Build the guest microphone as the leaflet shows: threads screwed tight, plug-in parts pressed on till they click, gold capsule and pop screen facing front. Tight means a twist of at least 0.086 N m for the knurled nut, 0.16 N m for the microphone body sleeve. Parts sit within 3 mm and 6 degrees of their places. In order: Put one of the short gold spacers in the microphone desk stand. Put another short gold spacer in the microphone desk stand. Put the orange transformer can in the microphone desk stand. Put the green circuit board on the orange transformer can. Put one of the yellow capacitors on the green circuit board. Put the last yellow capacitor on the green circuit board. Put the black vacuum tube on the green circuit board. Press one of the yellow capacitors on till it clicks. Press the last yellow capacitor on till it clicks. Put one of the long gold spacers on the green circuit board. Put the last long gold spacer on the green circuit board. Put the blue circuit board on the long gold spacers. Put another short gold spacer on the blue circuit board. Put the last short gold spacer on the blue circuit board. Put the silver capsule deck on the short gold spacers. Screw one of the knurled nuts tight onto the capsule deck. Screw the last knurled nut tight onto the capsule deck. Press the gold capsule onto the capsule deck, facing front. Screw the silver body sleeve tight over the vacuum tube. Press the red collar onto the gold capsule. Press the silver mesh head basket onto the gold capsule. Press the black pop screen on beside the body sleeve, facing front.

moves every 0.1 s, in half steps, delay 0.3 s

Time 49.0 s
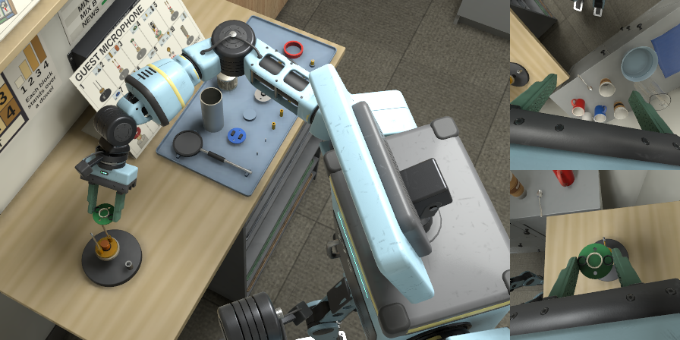C561 R411813391481579442405501532050e482762470 L496757304500600500526500403110e527738245

hold
R499500502
hold
R502502501
R502504501
R502510501
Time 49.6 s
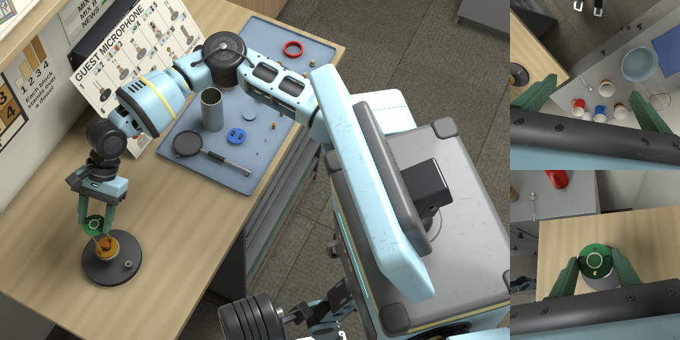C561 R408817389480579442405500533050e481763468 L497757305500600500526500403110e527738245

R500514500
R500516500
R500518500
R502534501
R500550500
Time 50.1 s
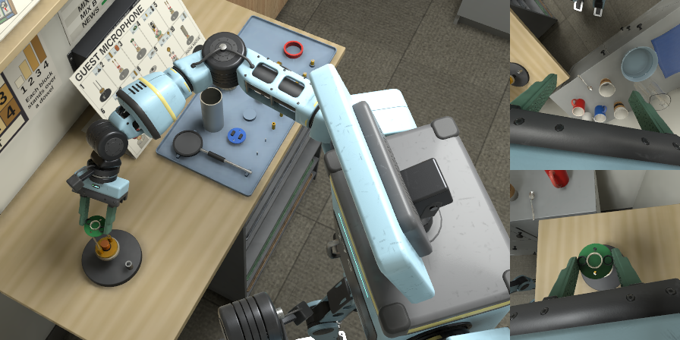C561 R409819389480579442405500533050e481764468 L497757305500600500526500403110e527738245

R500560500
R500564500
R500560500e495522490
R500556500
R500542500
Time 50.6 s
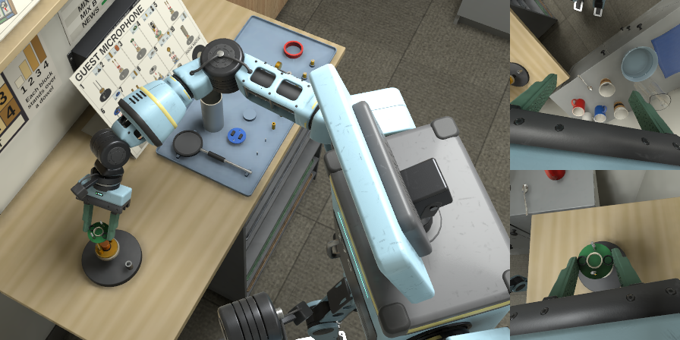C561 R409831389480579442405500533050e480770467 L496757305500600500526500403110e527738244

R502526501
R500510500
hold
hold
R500500500500500500510
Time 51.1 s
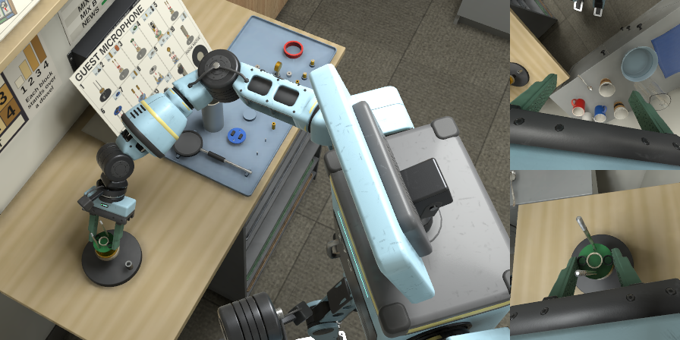C561 R409842389480579442406500533050e479774465 L496757305500600500526500403110e527738245

R500500500500500500509
hold
hold
hold
hold
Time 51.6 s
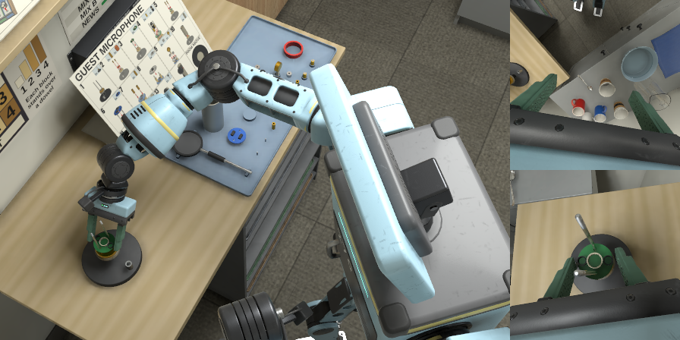C561 R409842389480579442406500533059e479774465 L497757305500600500526500403110e527738245

R500468500
R500432500
R500406500
R502398501e507450511
R501390498e506448506
R505396504500498500500e510456509
R531440535505490497500e524476531
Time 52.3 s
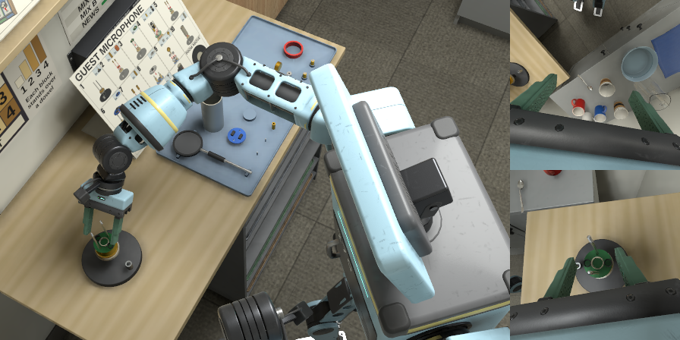C561 R409827389480579442406500533059e480766468 L497757305500600500526500403110e527738245

R560486569509480497500e541494555
R578512592509474497500e556506568
R586518599512474495500
R588520601514472496500
R588526599513470498500
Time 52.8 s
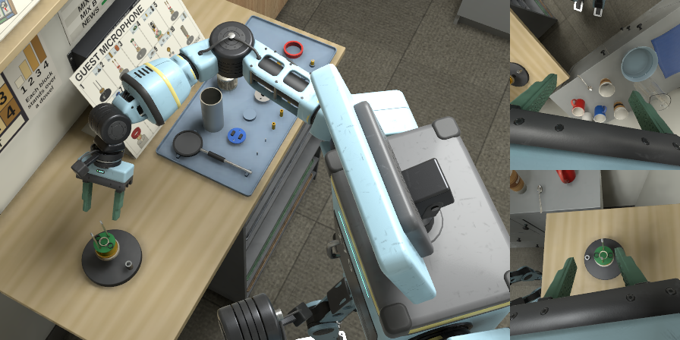C561 R417811399486582444403499523059e489761478 L496757304501600500526500403110e527738244

R586526599513472498500
R586524600513472498467
R588526601513472498500
R588526601513472500500
R586526599513472500500
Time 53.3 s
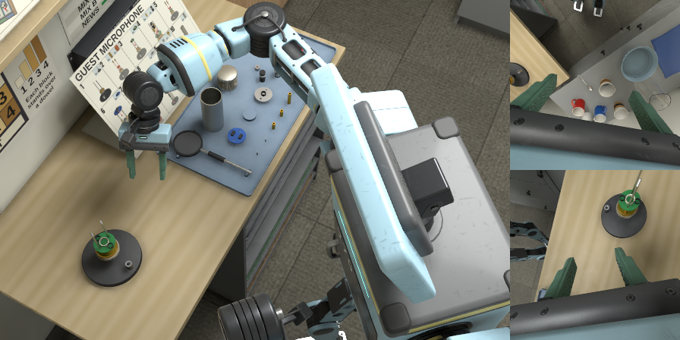C561 R440816426500588453400499499059e508764494 L496757305500600500526500403110e527738244

R586526599513472500500
R588528601512472502500e590518526
R588528601513472504500e595522519
R586526599513472504500e593522512
R584524600511472504500e594518507
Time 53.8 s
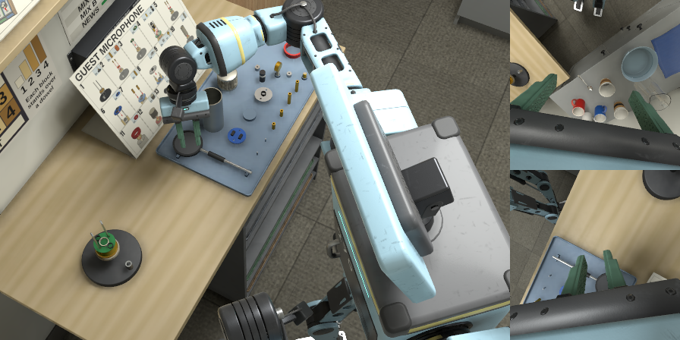C561 R462823454509593464404499473026e532769503 L496757305500600500526500403110e527738244

R584528598511472504500e590512501
R586528599513472504500e592510495
R584526598513474506500e591506491
R584530598511474506500e586506485
R583528595511474506500e581502482
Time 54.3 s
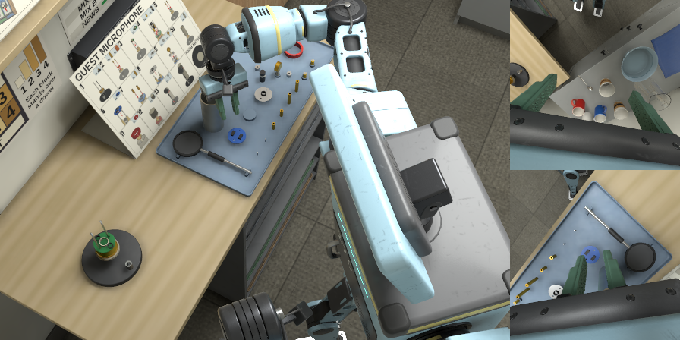C561 R485830481512597478414499449026e558773505 L497757305500600500526500403110e527738245

R581530595511474506500e576502478
R579530594510474509500e573502475
R583532595508474509500e567502473
R582534593508474509500e558504474
R580536592508474509500e550508476
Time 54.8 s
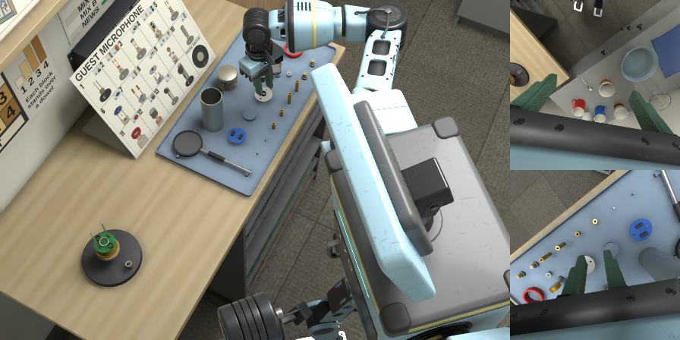C561 R507837508509599490429500430026e580774500 L496757305500600500526500403110e527738245

R572538584508476509500e538512479
R560540569506480506500e524514483
R541538549505486506500
R524532531503492503500
R510518514502496501500
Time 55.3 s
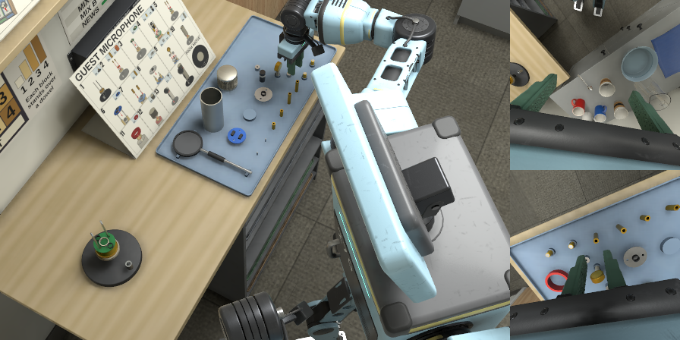C561 R527847532502600498447499415026e592777494 L497757305500600500526500403110e527738244

R503506503502498501500
hold
hold
R497516501
R496532501
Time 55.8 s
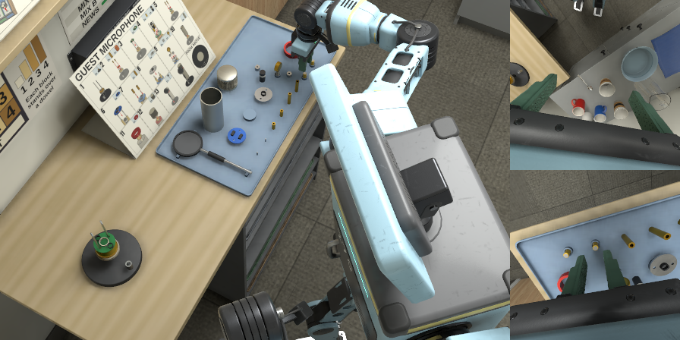C561 R532853538500600500452500412026e592779493 L497757305500600500526500403110e527738245

R494538500
R498538499
R500530500
R500520500
hold
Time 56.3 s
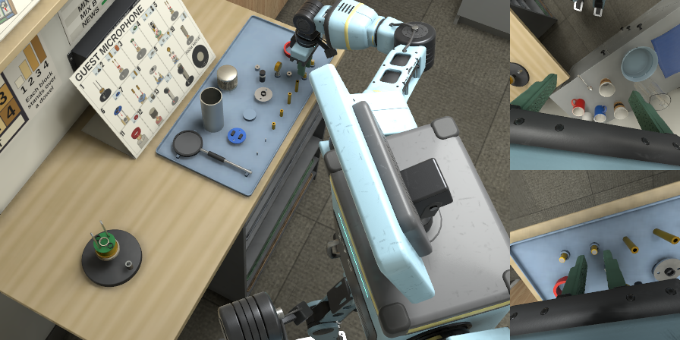C561 R531859538500600500452500412026e590782494 L497757305500600500526500403110e527738245

hold
R500500500500500500474
hold
hold
hold
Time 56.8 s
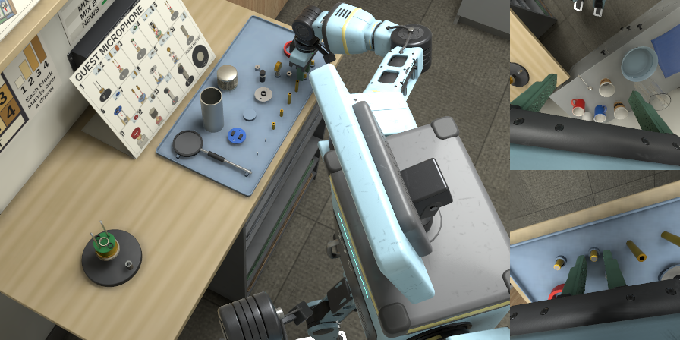C561 R531863538500600500452500413026e590783494 L497757305500600500526500403110e527738245

hold
hold
R500484500
R499464497e509488499
R489438482e516478497
R476418463e516468497
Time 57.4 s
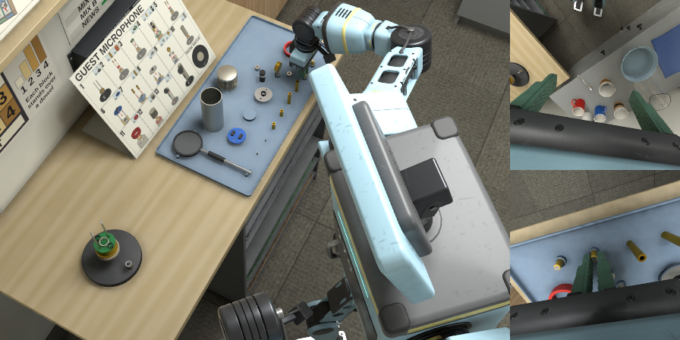C561 R531863538500600500452500413008e590782494 L497757305500600500526500403110e527738245

R460418439e509468499
R446430420e499476502
R435444406e491484508
R433456401e479490514
R431464399e469492519
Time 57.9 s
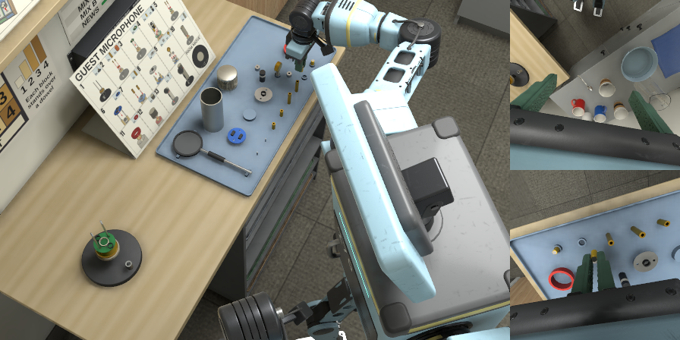C561 R525844528500600501452500413008e593775493 L497757305501600500526500403110e527738245

R430468396500500500500e455496524
R428470396e441498528
R428474396e428500530
R426476397e414498532
R425476399e401496529
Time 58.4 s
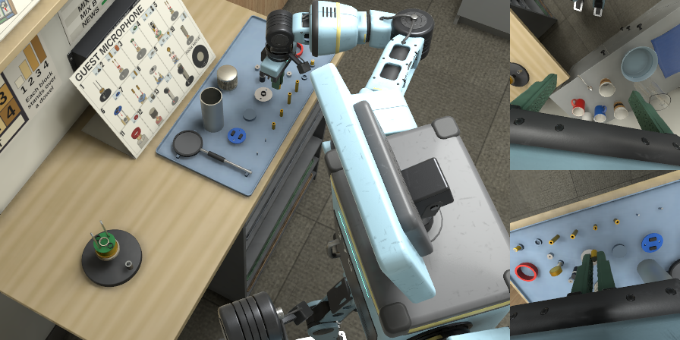C561 R507833500500600501452501413008e583773499 L497757305500600500526500403110e527738245

R422474400e388496523
R421476404
R419476405
R414474406
R416476408
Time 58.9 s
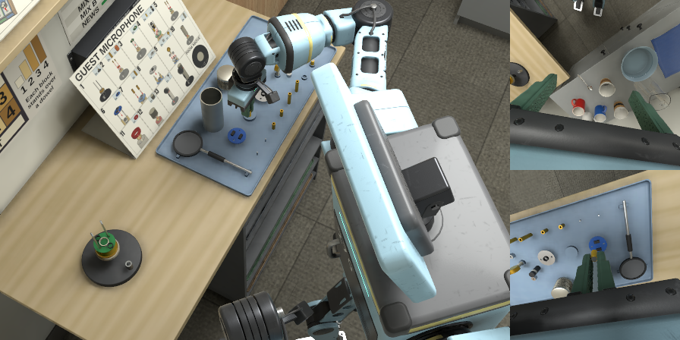C561 R488827472500600501452501412008e554772505 L496757305501600500526500403110e526738244

R413476410
R411474411
R408476412e376474446
R407476416
R406474418
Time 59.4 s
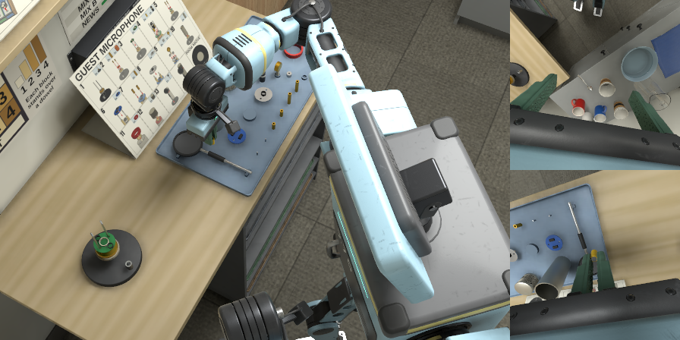C561 R465820447501600500452500412008e518766499 L497757305500600500526500403110e527738245

R408478419
R404478419501500503500
R403478421e419480410
R403480421e428480404
R401482421e432486395
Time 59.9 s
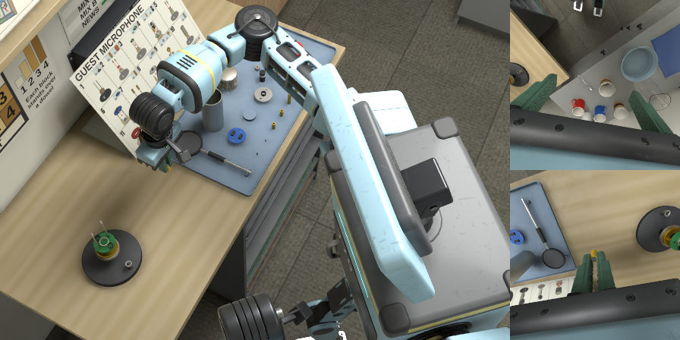C561 R440814423501600500452501413008e489760479 L497757305500600500526500403110e527738245

R403492423e439494387
R410496427
R423506438
R448520458
R467524479
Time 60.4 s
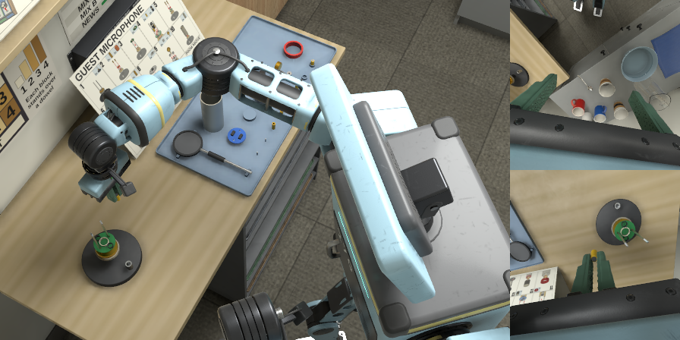C561 R414809401501600500451501413008e472757449 L496757305500600500526500403110e527738245

R483518495
hold
hold
hold
R497516503
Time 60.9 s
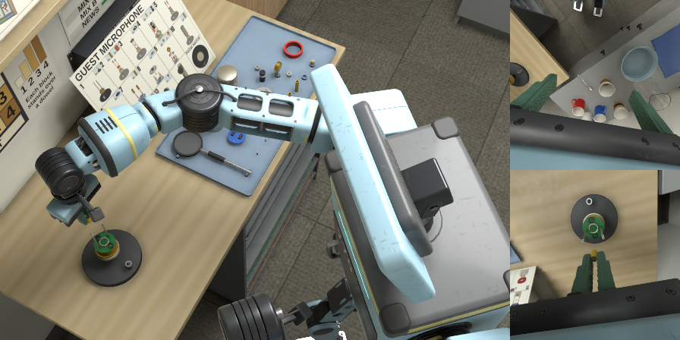C561 R404813392500600500452500412008e468760436 L496757305500600500526500403110e527738245

R494532505
R495550503
R497562501
R500568500
R500566500e501526498
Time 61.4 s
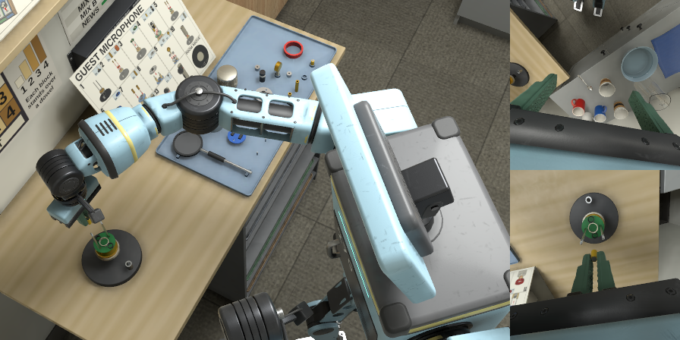C561 R403818393500600500451500413008e468763436 L497757305500600500526500403110e527738245

R500552500
R500538500
R500522500
hold
hold
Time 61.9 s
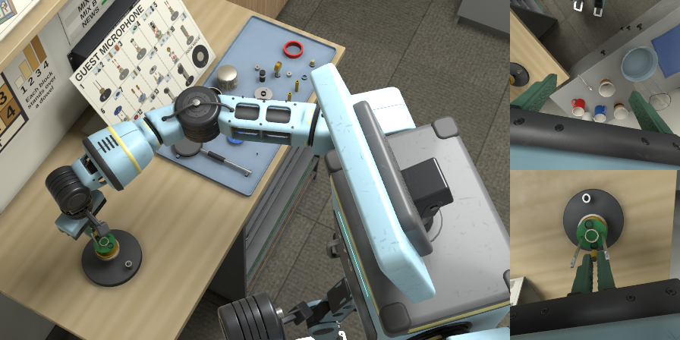C561 R403834393500600500452500413008e468770435 L497757305500600500526500403110e527738245

hold
R502504501
R503506499
R503508499
R500508500
R500508500
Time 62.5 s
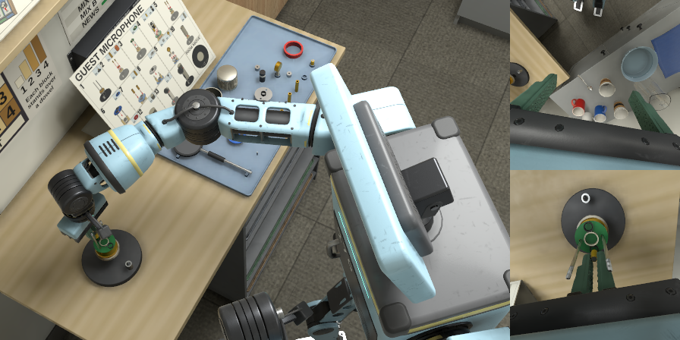C561 R404837393500600500452500413008e468771435 L497757305500600500526500403110e527738245

hold
hold
hold
R500500500500500500510
R500500500500500500509
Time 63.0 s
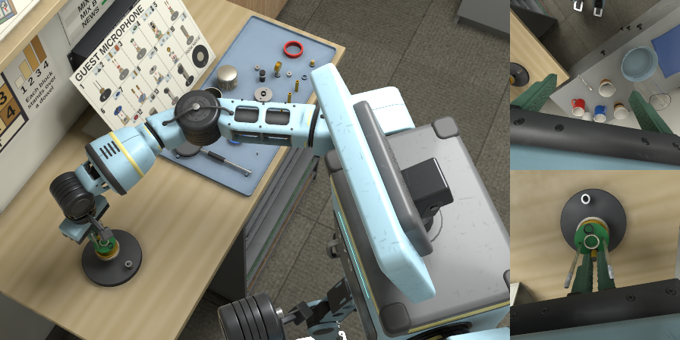C561 R404838393500600500452500413008e468772435 L497757305500600500526500403110e527738245

hold
hold
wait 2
R500476500
R500448500
R500428500
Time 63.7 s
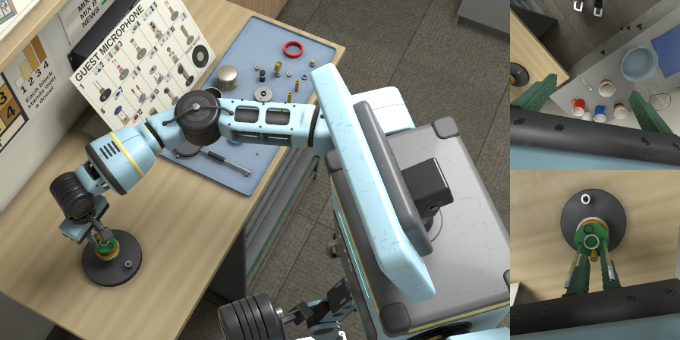C561 R404838393500600500452500413017e468772435 L497757305500600500526500403110e527738245

R500422500
R500418500e502456501
R505424506e503456509
R531454535e515472557
R561488567
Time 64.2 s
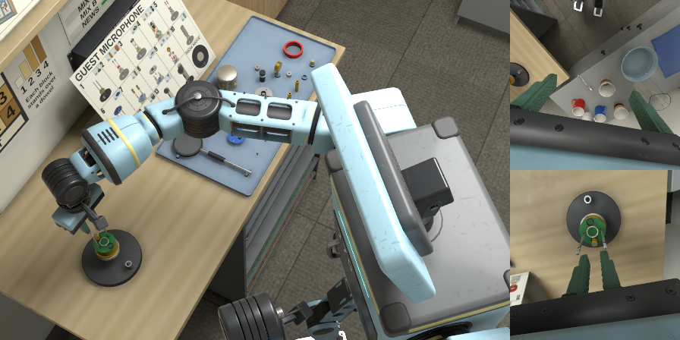C561 R404820393500600500452500412017e468763436 L497757305500600500526500403110e527738245

R579504590
R585516596
R587520597
R587520597e576508610
R587520597e582508599
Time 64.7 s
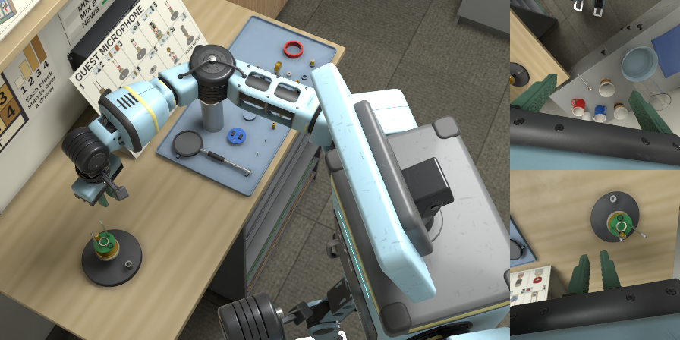C561 R419815411499600500452500413017e477760462 L497757305500600500526500403110e527738245

R589520597e590512593
R589522597
R589522597499500497508
R587520597
R588522595
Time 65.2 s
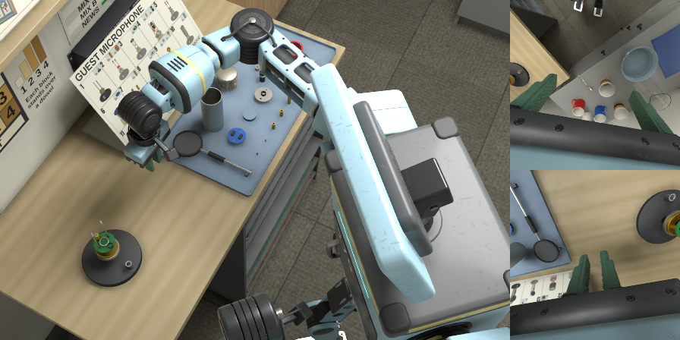C561 R442820437499600500451500413017e500763489 L496757305501600500526500403110e527738244

R588522595
R588522595
R585520596
R587520597e621514515
R588522595e620518504
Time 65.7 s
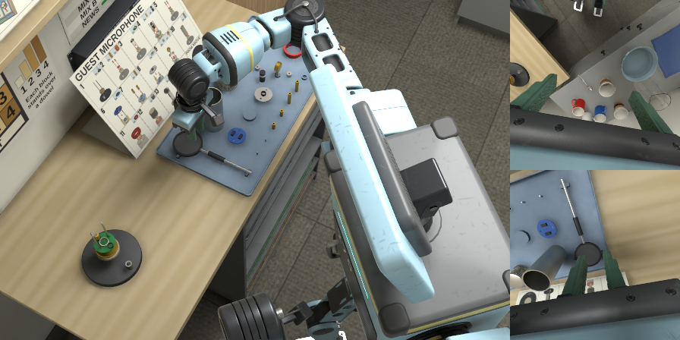C561 R465826464499600500452500413025e532768503 L497757305500600500526500403110e527738244

R586522594e619516496
R588526595
R584518594
R586522594e589502478
R588524595e579506475
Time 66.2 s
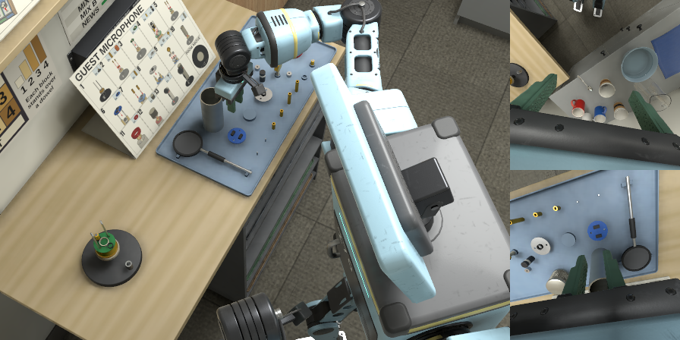C561 R488832490500600500452500412025e564772504 L496757305500600500526500403110e527738244

R584524594e569504474
R586526594e558502474
R584528594e547504477
R584528594500500500500e537506482
R584530592e528508486
